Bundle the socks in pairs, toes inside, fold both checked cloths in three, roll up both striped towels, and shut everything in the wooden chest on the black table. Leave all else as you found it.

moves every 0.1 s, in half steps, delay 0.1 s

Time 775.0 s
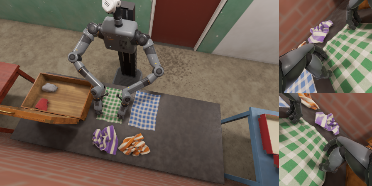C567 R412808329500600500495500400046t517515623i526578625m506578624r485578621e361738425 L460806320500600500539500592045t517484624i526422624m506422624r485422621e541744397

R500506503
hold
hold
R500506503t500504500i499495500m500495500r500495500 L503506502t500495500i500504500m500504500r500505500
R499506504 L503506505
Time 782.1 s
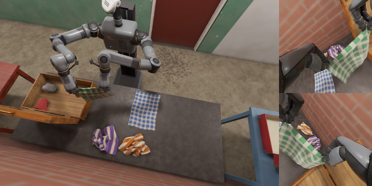C567 R389710336500600500532500405000t517539624i524551625m506550625r487547621e345697434 L438709344500600500503500600000t515460624i524448625m506449625r487452621e522695381

R457488494500482500500 L456488526500482500500e455456502
R472494496500488500500 L472492516500488500500e472470503
R491498498500496500500 Le489490501
hold
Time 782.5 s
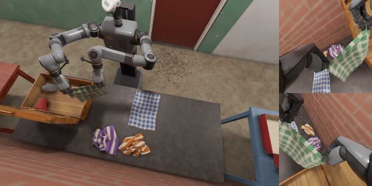C567 R382709335500600500542500409000t517539623i524551625m506550625r487547621e345697434 L430707348500600500492500600000t515460624i524448625m506449625r487452621e515688382

hold
hold
hold
hold
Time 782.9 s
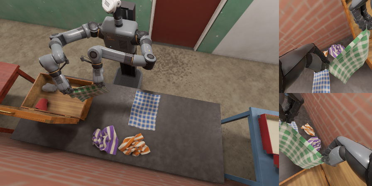C567 R382708335500600500542500409000t517539623i524551625m506550625r487547621e345697434 L430707348499600500492500600000t515460624i524448625m506449625r487452621e515688382

hold
hold
hold
hold
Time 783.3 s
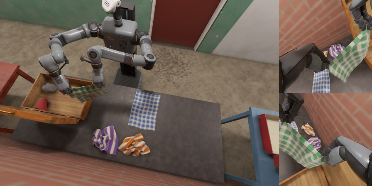C567 R382708335500600500542500409000t517539623i524551625m506550625r487547621e345697434 L430707348499600500492500600000t515460624i524448625m506449625r487452621e515688382

hold
hold
hold
hold
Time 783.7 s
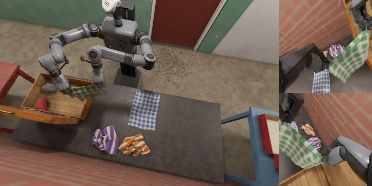C567 R382708335500600500542500409000t517539623i524551625m506550625r487547621e345697434 L430707348500600500492500600000t515460624i524448625m506449625r487452621e515688382

hold
hold
hold
hold
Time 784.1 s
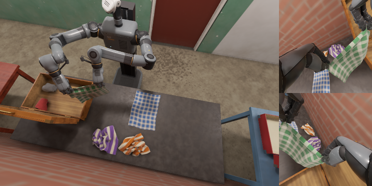C567 R382708335500600500542500409000t517539623i524551625m506550625r487547621e345697434 L430707348500600500492500600000t515460624i524448625m506449625r487452621e515688382

hold
hold
hold
hold
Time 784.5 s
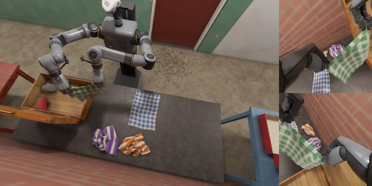C567 R382708335500600500542500409000t517539623i524551625m506550625r487547621e345697434 L430707348500600500492500600000t515460624i524448625m506449625r487452621e515688382

hold
hold
hold
hold
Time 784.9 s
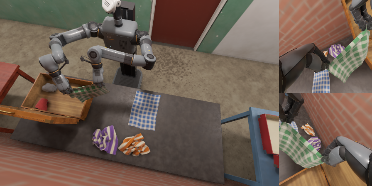C567 R382708335500600500542500409000t517539623i524551625m506550625r487547621e345697434 L430707348500600500492500600000t515460624i524448625m506449625r487452621e515688382

hold
hold
hold
hold
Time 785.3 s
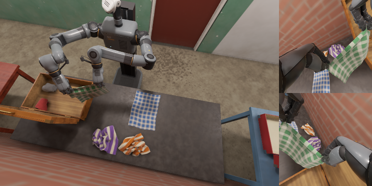C567 R382708335500600500542500409000t517539623i524551625m506550625r487547621e345697434 L430707348500600500492500600000t515460624i524448625m506449625r487452621e515688382

hold
hold
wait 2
B504500492
B510500478
